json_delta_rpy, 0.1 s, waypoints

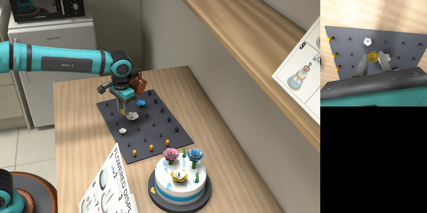R 612 151 121, 0 1 -100, -61 79 1, 29. Camera 670 -948 982, 7 79 -61, 100 -8 1

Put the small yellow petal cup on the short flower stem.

{"arm": {"position": {"x": 42.1, "y": -84.5, "z": 24.0}, "rotation": {"roll": -0.5, "pitch": -0.2, "yaw": 2.7}, "grip": 0.25}}
